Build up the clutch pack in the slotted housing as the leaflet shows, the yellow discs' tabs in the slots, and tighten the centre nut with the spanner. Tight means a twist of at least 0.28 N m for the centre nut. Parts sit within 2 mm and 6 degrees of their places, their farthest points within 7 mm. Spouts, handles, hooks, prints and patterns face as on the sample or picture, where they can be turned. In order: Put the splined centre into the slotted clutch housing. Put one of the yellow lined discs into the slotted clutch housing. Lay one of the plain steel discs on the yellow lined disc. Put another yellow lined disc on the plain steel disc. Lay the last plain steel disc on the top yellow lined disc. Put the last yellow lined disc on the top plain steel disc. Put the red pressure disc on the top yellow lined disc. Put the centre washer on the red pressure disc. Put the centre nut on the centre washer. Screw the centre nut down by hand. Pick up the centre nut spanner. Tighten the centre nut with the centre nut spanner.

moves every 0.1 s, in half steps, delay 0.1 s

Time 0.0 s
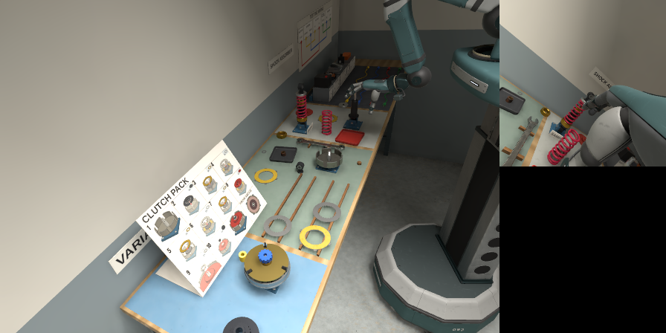C536 R597645541460588527432452556096t515488623i521606624m504606625e616529533

hold
Rm500498500
Ri498500500m500481499
Ri496500500m500456485
Ri495500500m501444462
Ri496500500m502457456
Rm502480467
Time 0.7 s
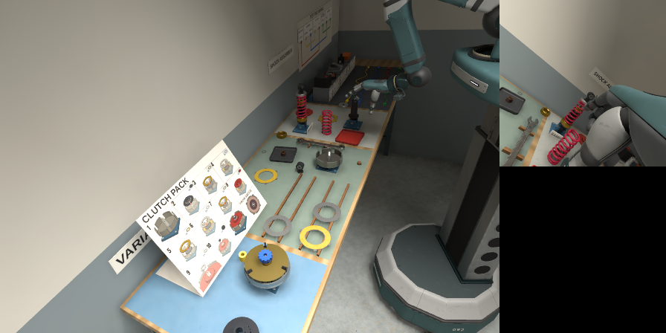C536 R597645541460588527432452556077t515488623i517605624m505554601e616529533

hold
Rm501498493
Rm500500495
R493500503
R481500508500498500500
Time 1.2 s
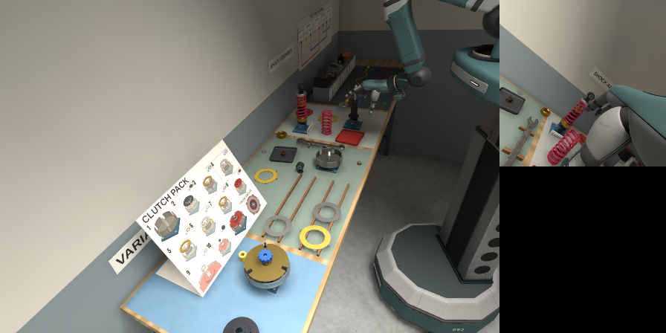C536 R597645541460588527432452556072t515488623i516605624m506543575e616529533

R468500514
R457498519500498500500
R444498525500496500500
R434500529500496500500
R434500527500496500500
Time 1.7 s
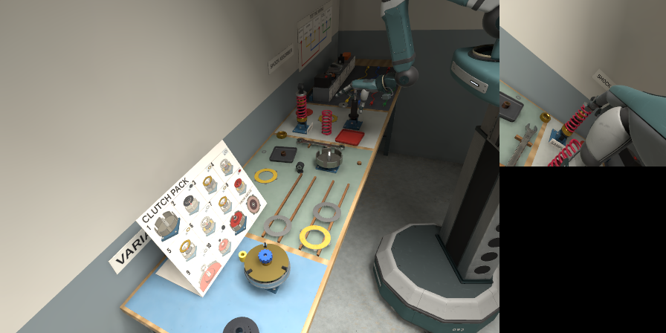C536 R586645546459588526431452554072t515488623i516605624m506544574e616526530

R441500524
R451498522500498500500
R465498517500498500500
R477498508
hold
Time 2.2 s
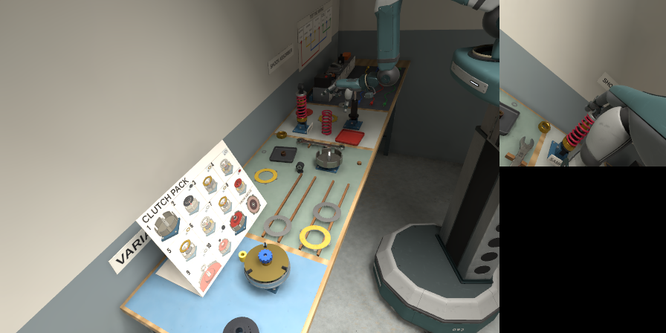C536 R573645552459588524429452552072t515488623i516605624m506544574e616524528

R498500500
hold
hold
B500500503
B500500510
B500500521
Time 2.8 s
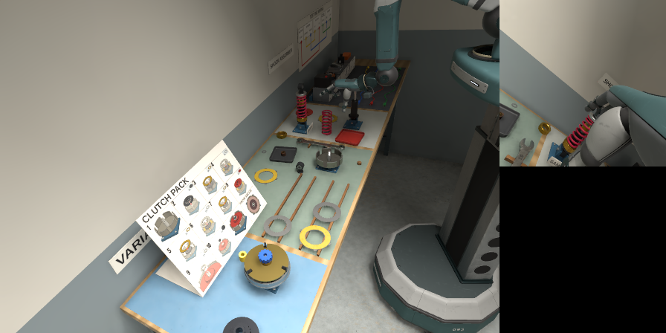C536 R572645552459588524429452552072t515488623i516605624m506544574e615524528

B500500533
R500500498 B500500543
B500500551
B500500559
R500500498 B500500567
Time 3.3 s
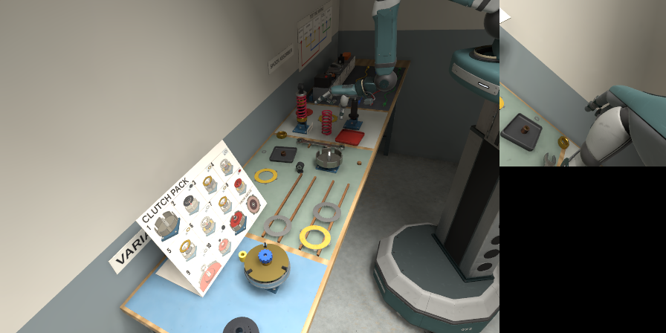C536 R564645533456588518422452541072t515488623i516605624m506544574e611524518

B500500573
B500500577
B500500580
B500500582
B500500583
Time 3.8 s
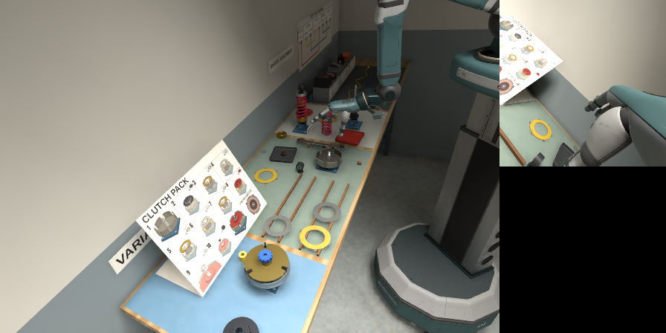C536 R556645500453588507415452521072t515488623i516605624m506544574e605524495

B500500583
B500500580
B500500576
B500500570
B500500563
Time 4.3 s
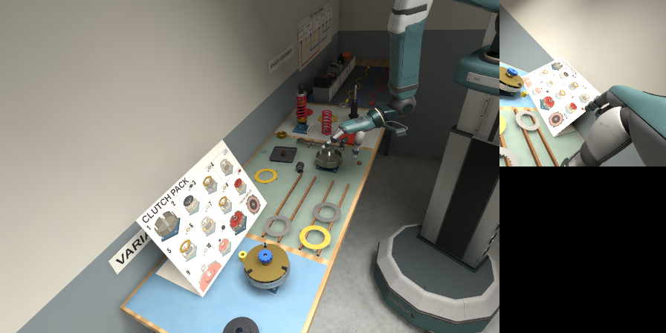C536 R558645456453588491412452493072t515488623i516605624m506544574e606524469

B500500555
B500500547
B500500538
R499500502 B500500528
B500500517
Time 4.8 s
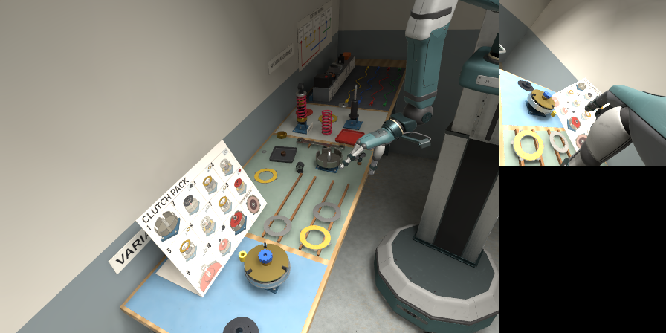C536 R565645433455588483415452477072t515488623i516605624m506544574e610524452

R499500502 B501500507
B508500501
B519500499
B532500499
B544500500
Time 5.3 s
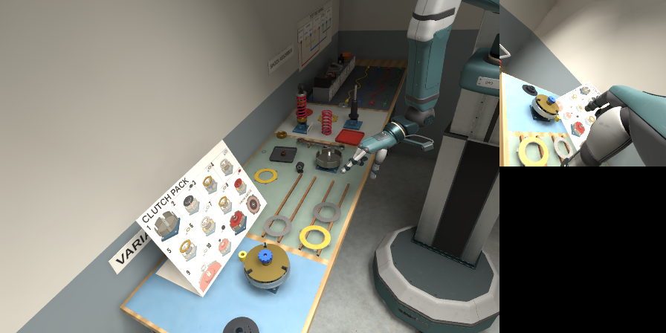C536 R564644428455588482416452476072t515488623i516605624m506544574e609524447

B554500500
R499500499 B561500500
B565500500
B566500500
B564500500
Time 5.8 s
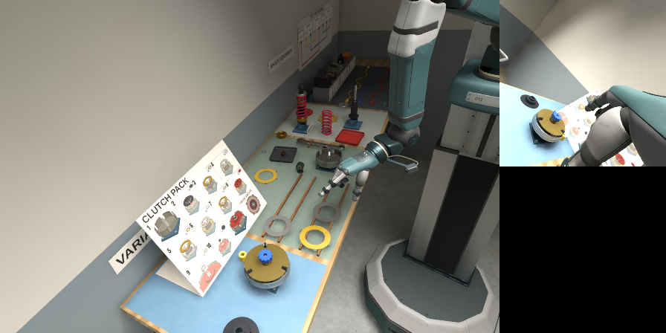C536 R542645404456588482415452476072t515488623i516605624m506544574e590524426

B560500501
B552500501
B543500500
B531500500
B518500500
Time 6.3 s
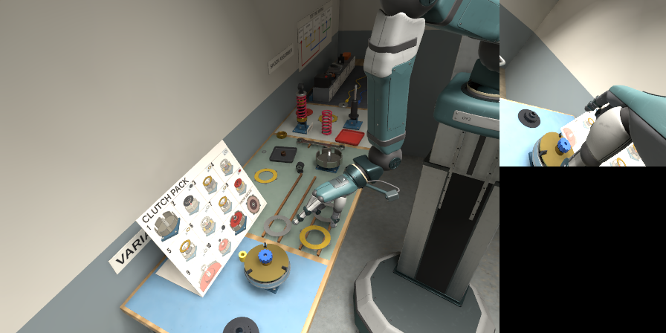C536 R524645383456588482415452476072t515488623i516605624m506544574e570524404

hold
hold
hold
hold
hold
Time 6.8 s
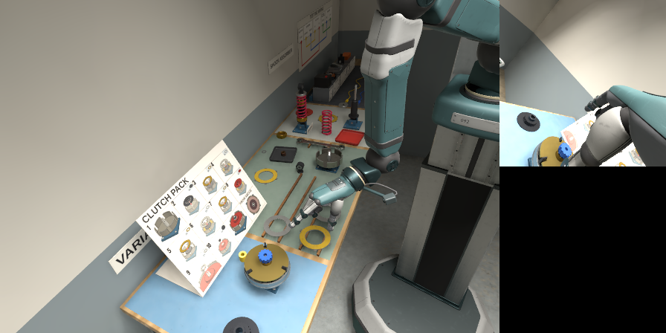C536 R522644382455588482416452476072t515488623i516605624m506544574e567524401

hold
hold
R488498492t500509501i500486501
R473496482501498499500t500512501i500483499
R457492470502496494500t500514501i500485496
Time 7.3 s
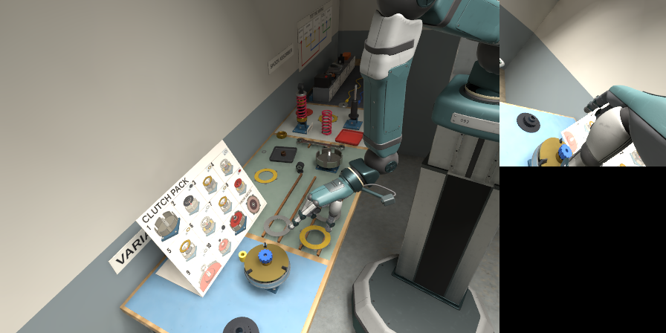C536 R520644380456588482416452476064t515492624i516597625m506544574e568524401

R445490462505496491500t500511497i500486484
R430486452508494485500t500511491i500488484
R419484444509494481500t501513483i501490488
R411484440511494475500i500497496
R411484440513494474500t500507492i500500499
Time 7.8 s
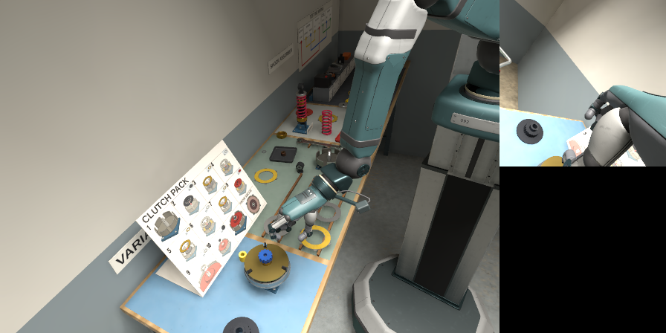C536 R504642369468594486412465469032t517513613i516576608m506544574e571519399

R411482440514494472500t499504500i501495499m500500499
R413484439514494472500t500502499i500499500m500499500
R414486440513494474500t500502499i501497499m500500499
R416486441510496477500t501506497i501494498m500500497
R426486448507496483500t500500499i500501500m500500501
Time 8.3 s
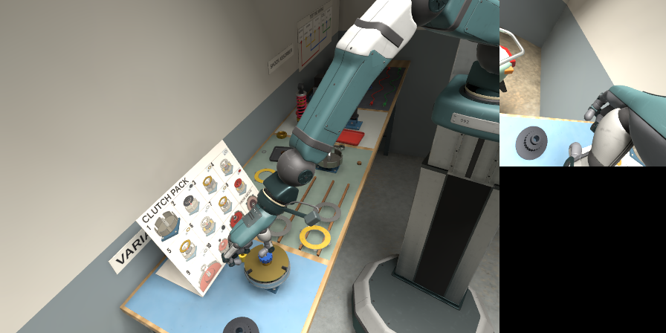C536 R481638353492600496408491461025t516518608i517573607m506543574e569525395

R438488456506496490500t500500499m500500501
R453490466
R466492478501498499500
R482496487
hold
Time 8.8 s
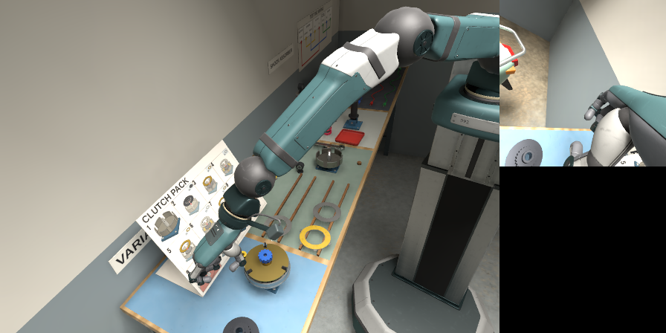C536 R468636344500600500409501459025t516519607i517574607m506544574e564540391

hold
hold
R499502501
R499510501e500510500
R500520500e500522500
R501532499e500532500
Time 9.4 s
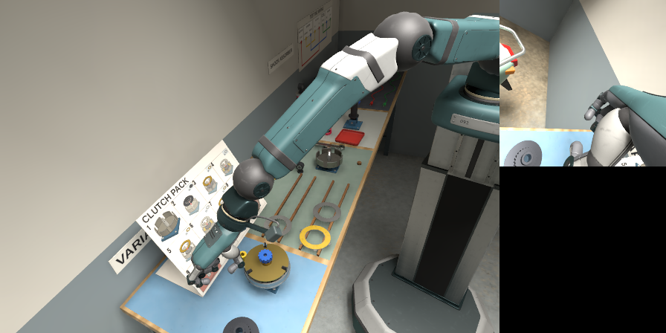C536 R468637344500600500409500459025t516519607i517574607m506544574e564542391

R500542500e500540500
R500550500e499548499
R500554500e499550499
R500544500e500542500
R500538500e500538500
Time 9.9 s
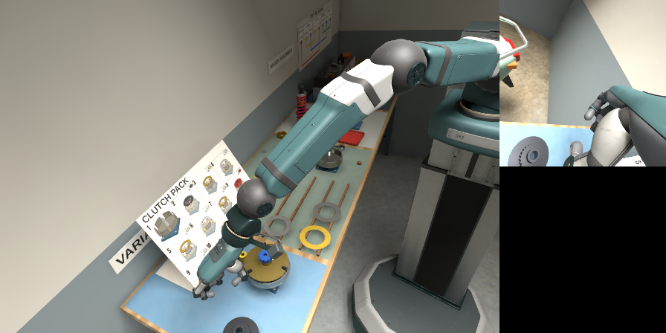C536 R468650344500600500409500459025t516519607i517574607m506544574e564553391

R500536500e500538500
R500536500e500538500
R500540500e500540500
R500540500e500540500
R500538500e500540500
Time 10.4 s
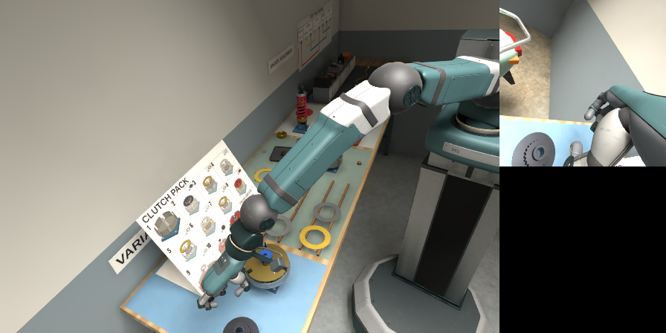C536 R468660344500600500409500459025t516519607i517574607m506544574e564563391

R500540500e500540500
R500540500e500540500
R500538500e500538500
R500538500e500538500
R500536500e500536500
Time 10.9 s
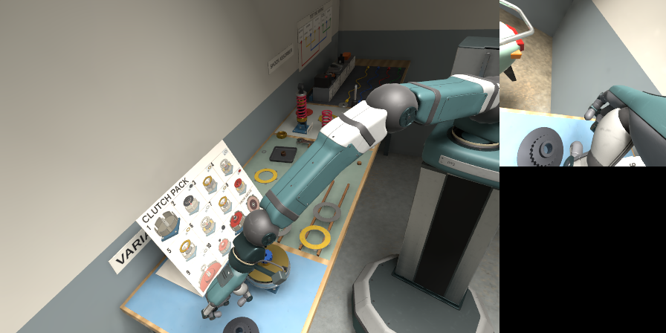C536 R468669344500600500409500459025t516519607i517574607m506544574e564574391

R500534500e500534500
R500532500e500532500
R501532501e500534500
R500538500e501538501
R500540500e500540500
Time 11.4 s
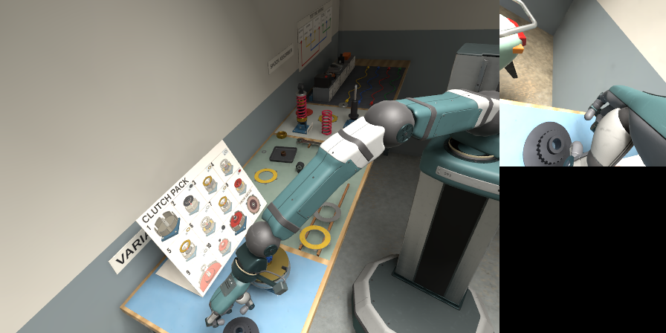C536 R468679344500600500409500459025t516519607i517574607m506544574e564583391

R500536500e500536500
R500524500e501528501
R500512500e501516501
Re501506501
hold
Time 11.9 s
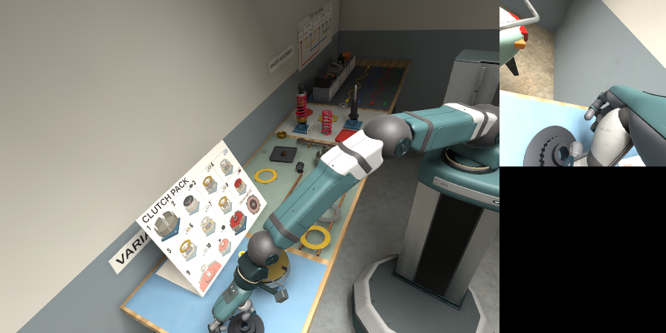C536 R468686344500600500409500459025t516519607i517574607m506544574e564591391

hold
R501502501
R509506508500502500500
R519510517
R530516529500502500500
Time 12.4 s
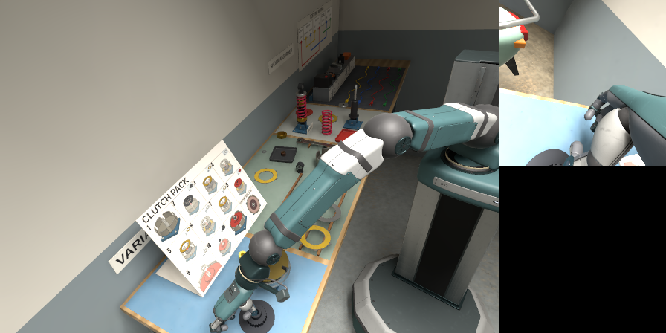C536 R469686345500600500409500459025t516519607i517574607m506544574e564590391

R539524537500504500500
R539530540
R536532537500504500500
R524532524
R510528509
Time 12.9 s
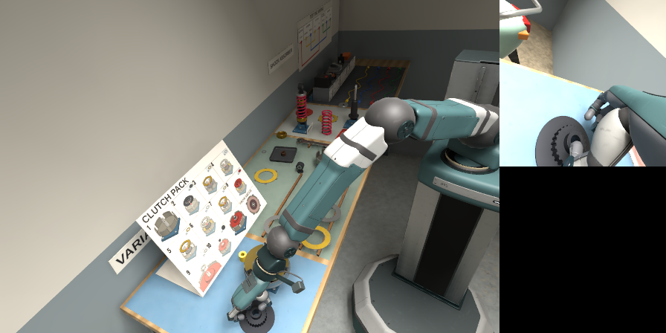C536 R479693354500600499407499462025t516519607i517574607m506544574e565583394

R503524503
R500516500
R500508500
hold
hold
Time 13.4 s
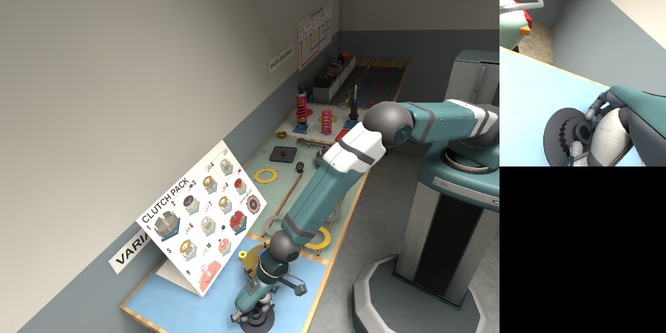C536 R479698355500600500407500462025t516519607i517574607m506544574e565585394

Rt501505500i501495501
hold
Ri500495500
Rt500501499i500497498
Ri500496498m500500498
Rt500503499i501495499
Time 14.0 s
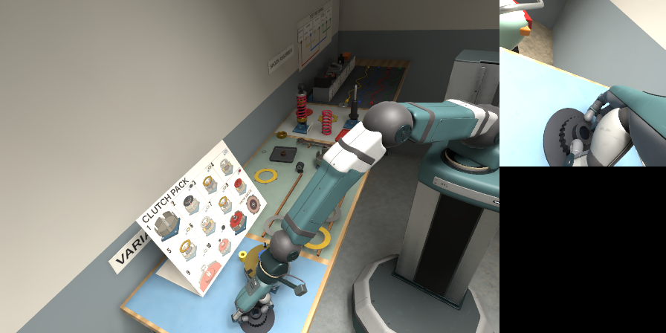C536 R479697355500600500407500462020t517522607i517570607m506544574e565585394

Rt500503499i500496499m500500497
Rt500504499i500496499
Rt500505499i500496499m500500498
Rt501505499i501496499m500500498
Rt501506499i501495499m500500498
R500498500t501507498i501494498m500500498
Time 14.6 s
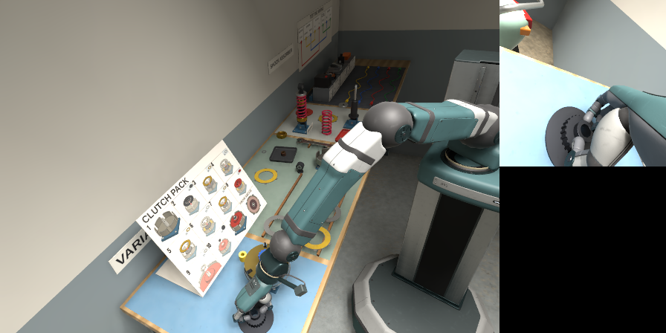C536 R479698355500600500407500462015t517525606i517566607m506544570e565585394

R500494500t500507498i501492498m500500498
R500488500m500500497
R500480500t500507497m500500497
R500480500t501509496i502490495m500500497
R500486500t501510496
